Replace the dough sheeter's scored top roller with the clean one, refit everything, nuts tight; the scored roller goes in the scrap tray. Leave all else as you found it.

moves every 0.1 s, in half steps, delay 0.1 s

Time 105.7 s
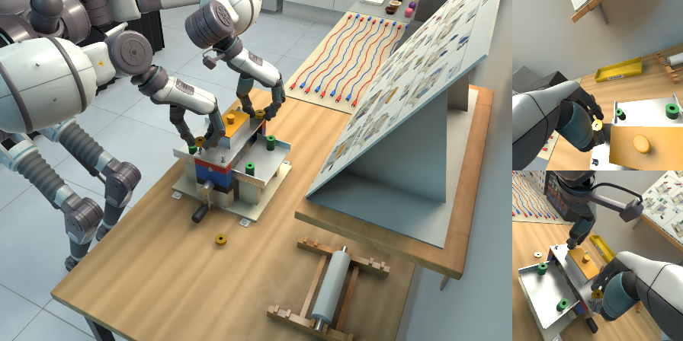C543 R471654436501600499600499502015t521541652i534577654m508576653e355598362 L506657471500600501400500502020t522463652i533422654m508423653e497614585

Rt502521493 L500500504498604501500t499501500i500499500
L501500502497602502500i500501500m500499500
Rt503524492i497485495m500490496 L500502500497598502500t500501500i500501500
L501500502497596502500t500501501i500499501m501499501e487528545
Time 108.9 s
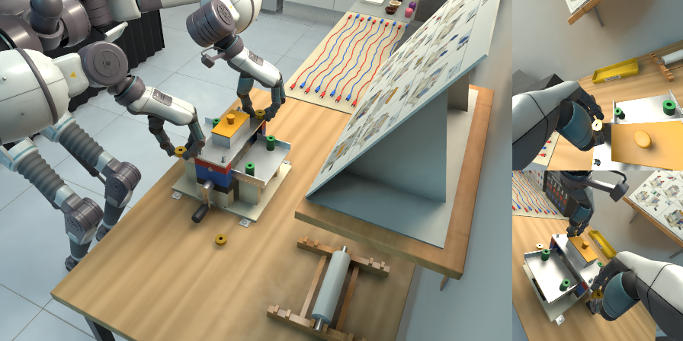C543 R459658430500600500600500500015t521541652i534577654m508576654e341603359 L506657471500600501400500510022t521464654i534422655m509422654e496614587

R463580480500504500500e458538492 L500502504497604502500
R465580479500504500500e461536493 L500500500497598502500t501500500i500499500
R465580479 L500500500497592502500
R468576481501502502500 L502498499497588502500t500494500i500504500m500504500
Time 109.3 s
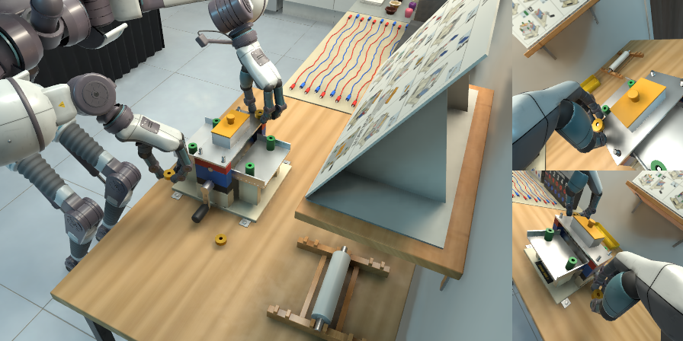C543 R451673426500600500600500497015t521541652i534577654m508576654e332611357 L507658472501600502431499572029t521468654i534418655m509417654e493621604

R469576483501504502500 L501502502498588504500t500493500i500505500m500505500
R472574484 L503500501498576504500t500494500i500505500m500505500e501524502
R480568489i497484494e481524499 L502500499498542504500t501493498i499503499m500503499
R489554493 L500500500499502503500t502478492i498512496m499509496
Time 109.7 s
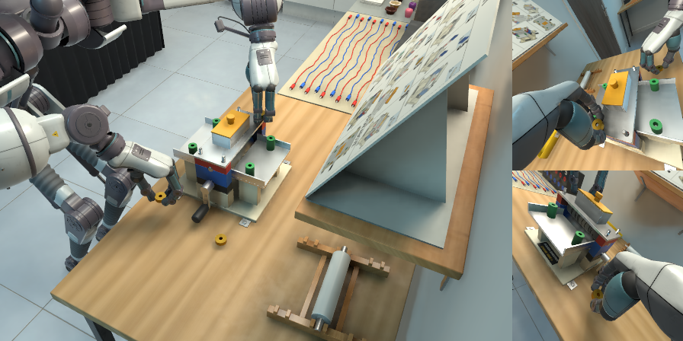C543 R445688423499600501600501495015t521541652i534577654m508576654e325619356 L507657472501600500483500599021t521462654i534421655m509422655e492626608

R497536499 L498498501500458500500t504464485i497518493m499514493
R498526501t502516495i498489496m500493498 L498498501500428500500t504467486m499512494
R500514500t501505499i499497499m500498499 L499496498502414499500t504466486i497520493m499514494e505488488
R499508498t500499500i500501500m500501500 L499496498502410499500
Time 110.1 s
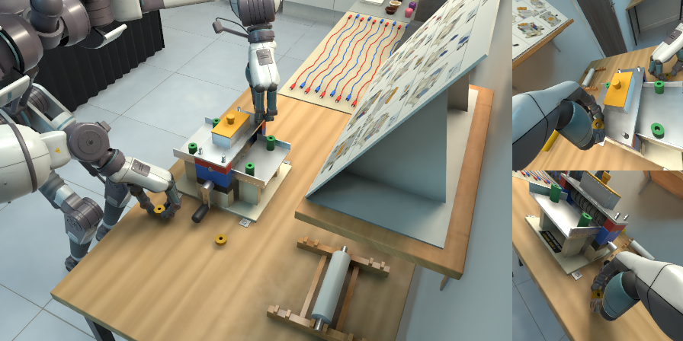C543 R443697422499600501600501495015t521541652i534576654m508576654e325621356 L507657472500600500464500593016t521459652i534422654m508424653e492624609

L501496497501404497500i497519493e514476445
Rt500499500i500501500m500501500 L501496497501400497500t504469488i497517494m500511495
R500500500m500501500 L501494497503394498500t503473490i497515495m501509496e520464407
R502498499t500497500i499503500m500503500 L501496497503388498500t502476492i497513496m501508497
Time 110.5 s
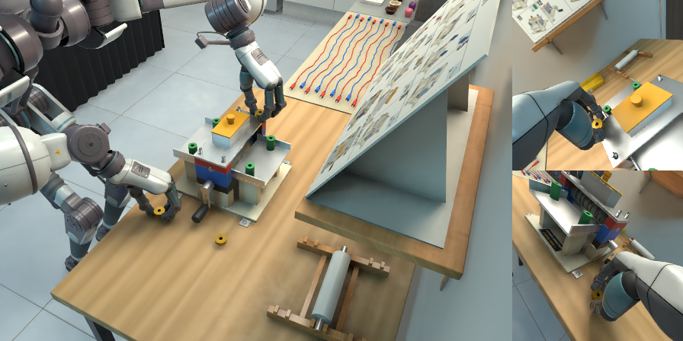C543 R443698422499600500600501495019t521539652i535578654m508578654e325622356 L506657472499600499414500551014t522459653i534423654m508425653e494621600

Rt500492500i499508500m501508500 L501496497503404498500t501477492m500507497e514472392
R500498500t500489500i499509500m501510500 L502498499503444498500t501478493i498512496m500507498
Rt500493500i500506500m501506500 Lt501480494i498511497m500506498
Ri500502500 L503500501
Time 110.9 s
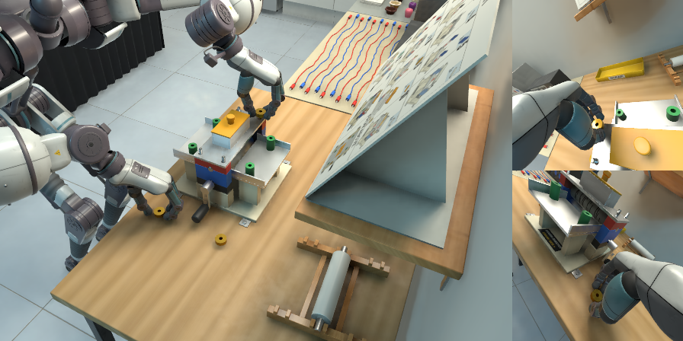C543 R443698421499600500600501495030t521534653i534584654m508584654e325622356 L506657471499600499400499494015t522460653i534423654m508425653e497616583

Lt501482494i498510497m500505498
R502498499 L502500499t501484495i498508497m500503498
R502486499 L503492501t501486496i498507498m500503499e498486501
R500466500 L501482502e497474502
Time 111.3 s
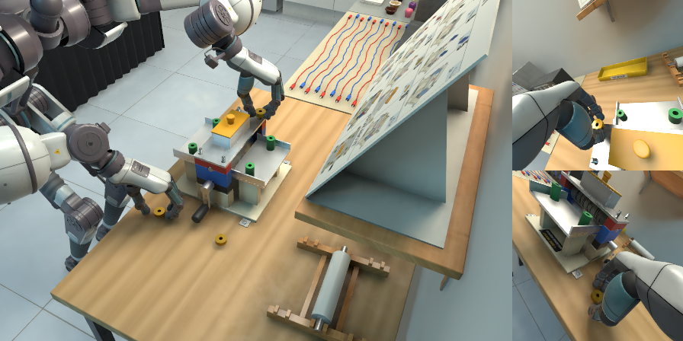C543 R443697422499600500600501495039t521529653i534588654m509588654e324622356 L506656471500600500400500490016t521461653i534423654m508425653e497616581

R498440501 L501476502t501482494i498509497m500504498e495464503
R499418503 L501476502e496464500
R501412502e493466504 L500486500t501483495m500505498e496470500
R500418500e493470504 L500494500t501479493i498513495m500508497e497476502
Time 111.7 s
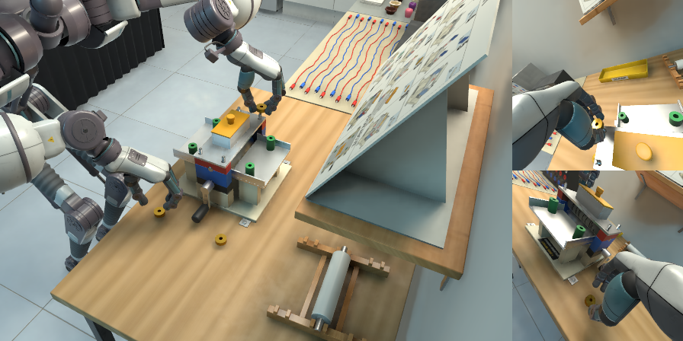C543 R443689422500600500600500495039t521529653i534588654m509588654e323618356 L507653471500600500400500491016t522460653i534422655m508424654e496610582

R500438500 Lt502475491i497515495m500510496e497484502
R498462501 L500498500i497515495m500511496
R500480500 Lt503474491i497516495
R502488499
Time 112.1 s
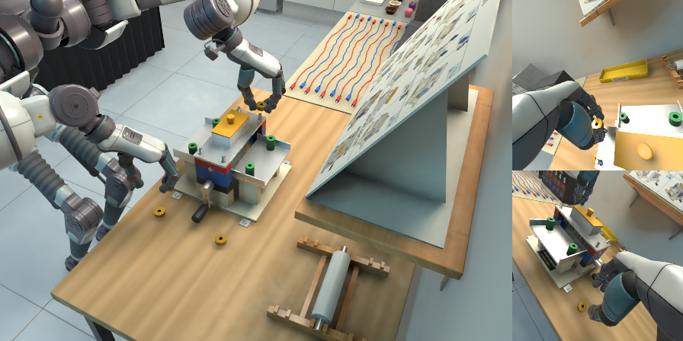C543 R443674422500600500600500495039t521529653i534588654m509588654e322614356 L506652471500600500400500491015t521459652i534423654m508424653e496607582

Lt502474491
R500498500 Lt502477492i497515495m500509496
Lt501479493i497513495m500508497
Lt501481494i497513496m500507497
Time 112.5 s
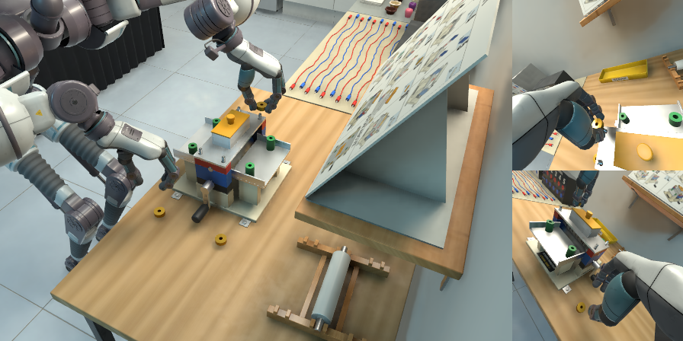C543 R443672422499600500600501495039t521529653i534588654m509588654e322614357 L507651471500600500400500491015t521459653i534423655m508424654e496607582

Lt501482494i498512496
R504494502500502500500t500496500i500504500m500504500 L500500504500502500500t501482494
R511484507500504500500t500492500i500507500m500507500 L504500514500508500500t501483494
R523468516499508498500t500489500i500510500m500510500 L509508527500516500500
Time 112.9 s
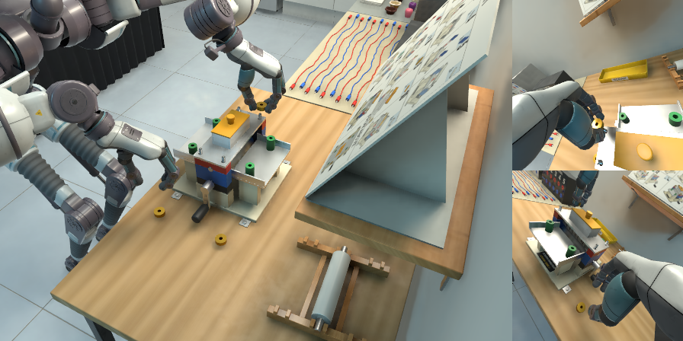C543 R443672422499600500600501495039t521529653i534588654m509588654e322613357 L507652471500600500400500491015t521459653i534423655m508424654e496607583

R538450529500512500500t500489500i500510500m500511500e558456504 L513520543500526500500t501482494
R553436539500516500500t500490500i500509500m500509500 L516536551498534501500t501479493i497513496m500508497
R563430544498518501500e601456511 L515548554498540501500t502476492i497514495m500509497
R569434550498520501500 L516560551498542501500i497515495
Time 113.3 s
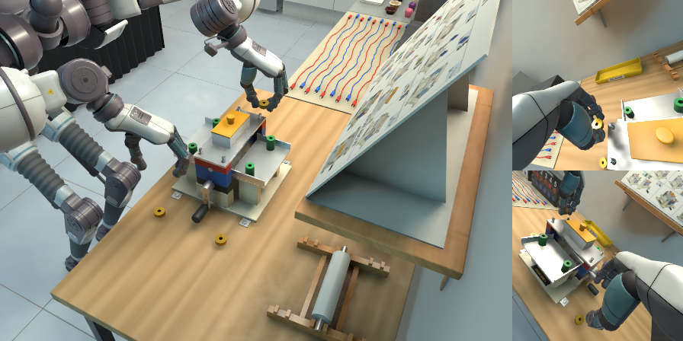C543 R449664426500600501599500488063t521516653i534600655m509600654e333606357 L508654477500600501400500505015t521459653i534423654m508424654e494610595

R572440553500520500500 L515562547498542501500m500509496e474540598
R576446555500520500500 L513562546498542501500t502478492i497514495e470536592
R580454558500518500500 L511560547498542501500t501479493m500508496
R582460561499518498500 L514560548498542501500m500508497
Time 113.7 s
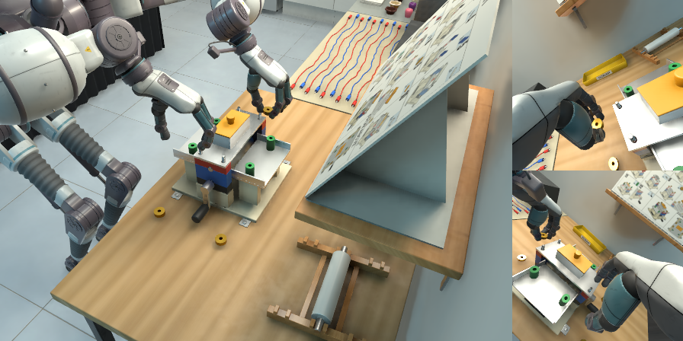C543 R463651436499600501597501475072t521512653i534604654m509604654e356597362 L512666487500600501406500533015t521459653i534423655m508424654e490618614

R584470560499520498500e611454556 L515564547498542501500
R578482554499518498500e599462556 L515564547497540502500t502478492
R563500544500514500500e581476548 L513560546497540502500
R544514532500512500500 L511560542498536501500
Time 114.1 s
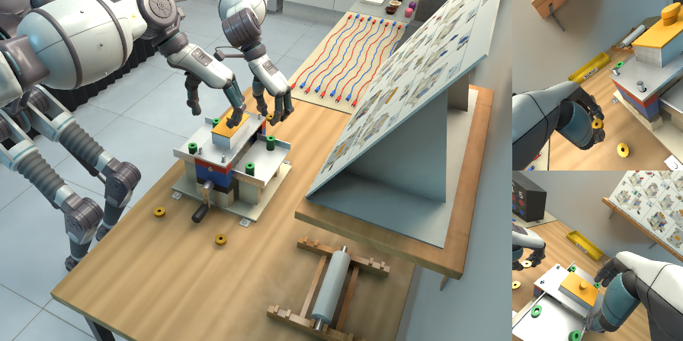C543 R482643449500600500592501460072t521512653i534604654m509604654e378587373 L515680498500600501421500562015t521459653i534423654m508424654e483626629

R524518518 L509558532498530501500
R513516506499504498500 L507552519498520501500
R505512501 L502542508
L501530502t501488496i499508497m500505498
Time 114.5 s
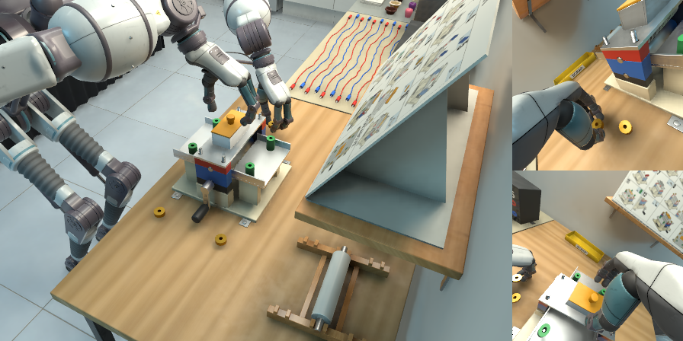C543 R488646454499600500589501455072t521512653i534604654m509604654e387587378 L517690504500600500435500576015t521459652i534423654m508424654e477631638

L500520500t500499500i500501500m500501500
L500508500t500501500i500499500m500499500
R500500500
L500500500i499499500m500499500
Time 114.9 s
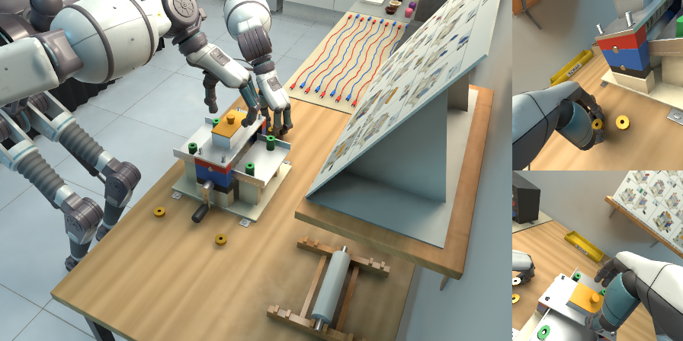C543 R488647454500600500589500455072t521512653i534604654m509604654e388587378 L517696505500600500437500578018t521461653i534422655m508423654e477632638

L500498500t500500499i500499500m500499500
L500496500t500504500i500495500m500495500
Lt500510500i500491500m500490500
Lt500510501i500492500m501491500
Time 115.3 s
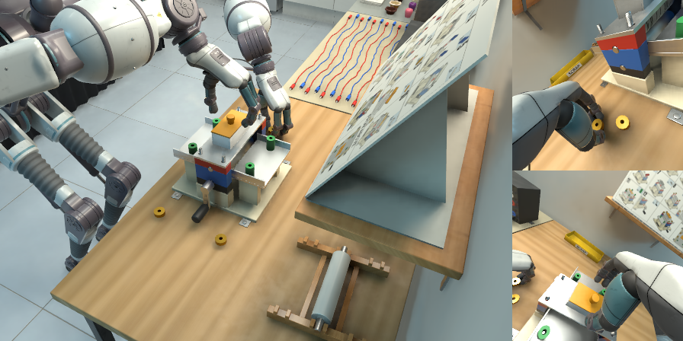C543 R488647454500600500589500455072t521512653i534604654m509604654e388587378 L517696505500600500437500578022t521463652i534419655m508420654e477632638

Lt500506500i500496500m501496500
hold
R500502500 L500498500
R500512500 L500486500e499488503
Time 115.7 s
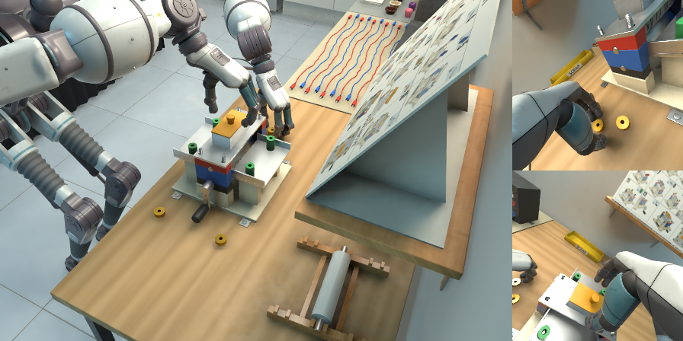C543 R488647454500600500589500455072t521512653i534604654m509604654e388587378 L517696505500600500437500578039t521472653i534412655m509412654e477632638

R500526500500502500500 L500466500e500482500
R498538501 L502438499e499476503
R498544501t500504500i500498500m500499500 L500420500e500476500
R500538500t500507500i500495500m500496500 L500410500e501470497
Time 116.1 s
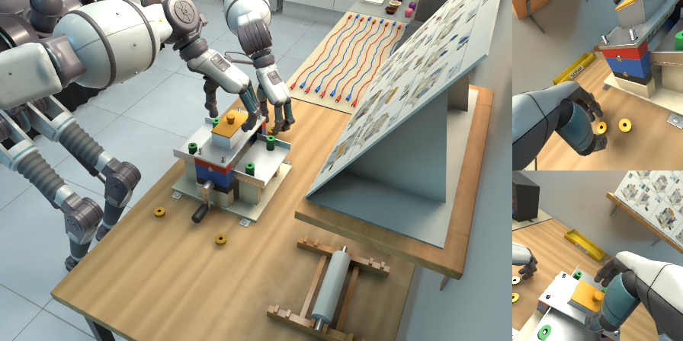C543 R488652454500600500589500454072t521512653i534604654m509604654e389589378 L517689505500600500437500578039t521472653i534412655m509413654e477629638

R500528500t500510500i500492500m500492500 L499416498e501474497
R500514500t500511500i500490500m500490500 L500438500e501478495
R498510501t500510500i500489500m500489500 L500462500
Rt500509500i500490500m500490500 L500480500
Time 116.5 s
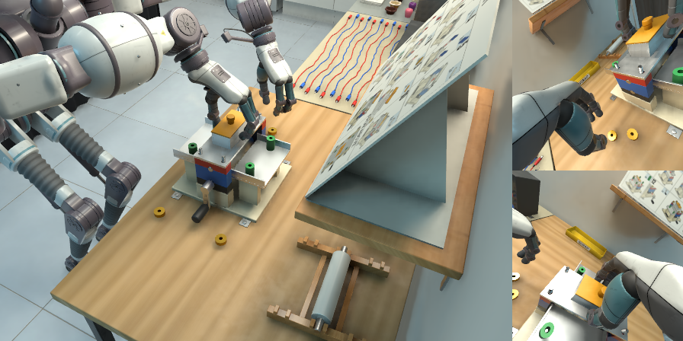C543 R488658454500600500589500454054t521521653i534595655m509596654e390592377 L517673505500600500437500578039t521472653i534412655m509413654e477624638

Rt501503500i499498500m500498500 L502488499
Rt502515497i499493498m500494497
Rt503528493i498487497m499489496 L500498500
Rt503529493i499486497m499487496
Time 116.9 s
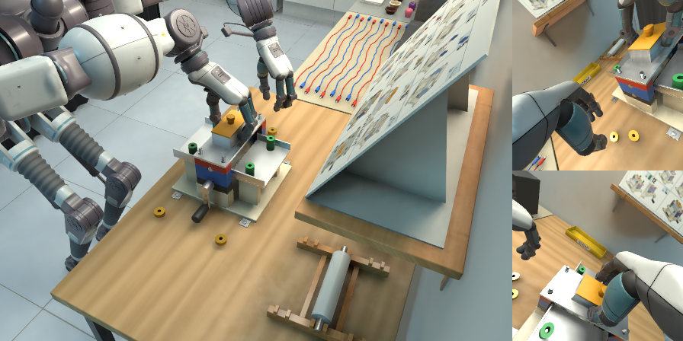C543 R488658454500600500589500454046t521526653i534592655m509592654e390593377 L517670505500600500437500578039t521472653i534412655m509413654e477623638

Rt503530492i499482496m499483495
hold
hold
R500484500e496488500
R500468500e492478502
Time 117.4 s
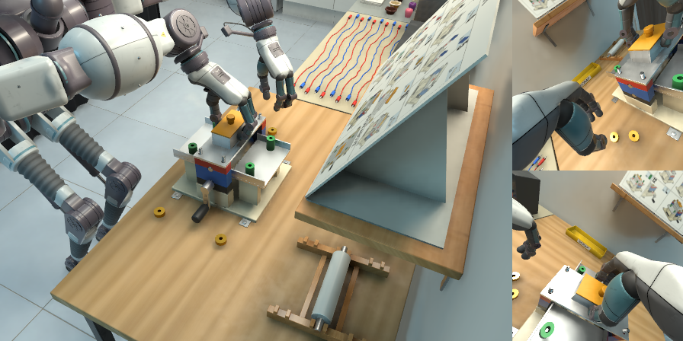C543 R488658454500600500589500454044t521527653i534591654m509591654e390593377 L517670505500600500437500578039t521472653i534412655m509413654e477623638

R501460502
R498464501
R500472500
R500482500
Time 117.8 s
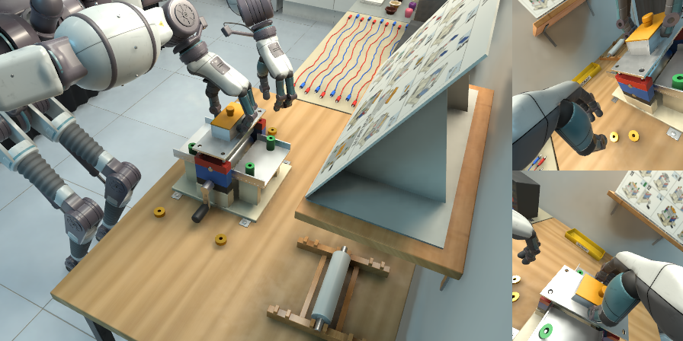C543 R488652454500600500589500454044t521526653i534590654m509591654e389589378 L517670505500600500437500578039t521472653i534412655m509413654e477623638

R500490500
hold
hold
hold
R518498499
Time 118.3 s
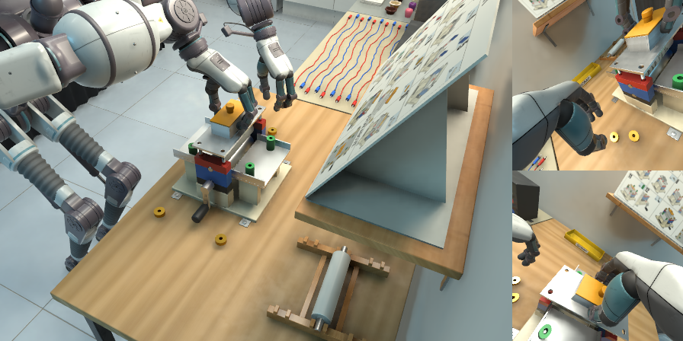C543 R488650454500600500589500454044t521526653i534590654m509591654e388589378 L517670505500600500437500578039t521472653i534412655m509413654e477623638

R539498496
R570498494e535502521
R592498491e548504530
R596498490501500497500e549506532
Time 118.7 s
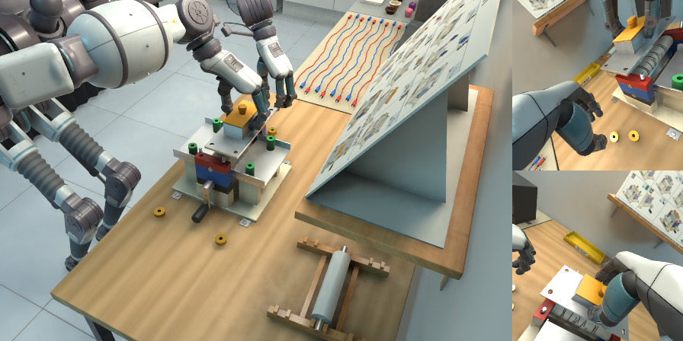C543 R498650453499600500589501454044t521526653i534590654m509591654e392589380 L517670505500600500437500578039t521472653i534412655m509413654e477623638

R589504490e547514528
R591516489e551518533
R597530488e555524535
R601540487e561530541
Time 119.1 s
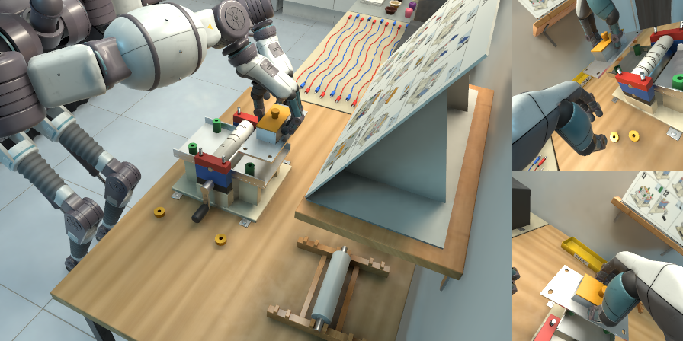C543 R517653450500600501589501454044t521526653i534590654m509591654e403592387 L517670505500600500437500578039t521472653i534412655m509413654e477622638

R600544488e557538539
R592554491e555540540
R582568489t503531491m500485496e551548535
R574580492e550554534
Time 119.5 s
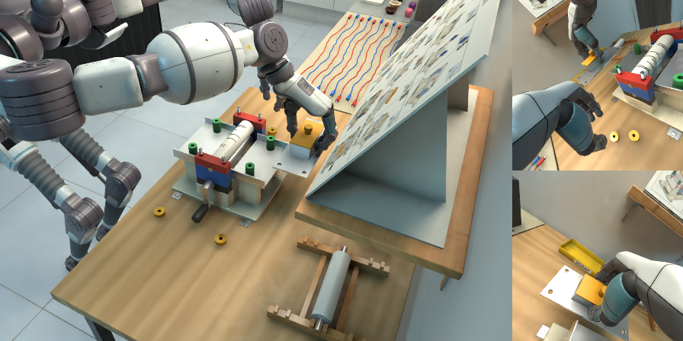C543 R537663448499600501589501454044t521526653i534590654m509591654e415599395 L517670505500600500437500578039t521472653i534412655m509413654e477623638

R568590490e546554536
R562590492499502498500e542554536
R554584494e535552533
R536572498e525546523
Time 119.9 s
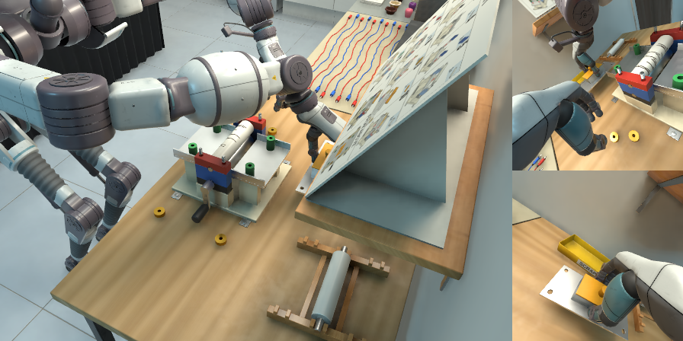C543 R550681446499600501589501454044t521527653i534590654m510591654e424610402 L517670505500600500437500578039t521472653i534412655m509413654e477622638

R518562499e513538511 L498500501
R506544499e504524502
R500534500t502524495i498487498m499488497e503518501
R500518500t501508498i499496499m500496499e500506500
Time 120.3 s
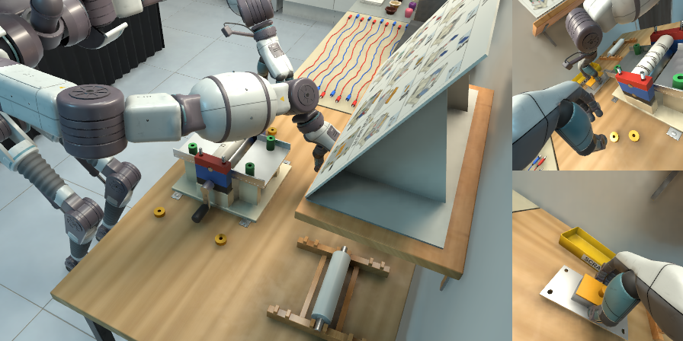C543 R554693446500600500588500453044t521527653i534590654m510591654e428618406 L517670505500600500437500578039t521472653i534412655m509413654e477623638

R498510501t500499500i500501500m500501500e499506498
R500502500e500502500
Ri500501500m500501500
Rt501500500
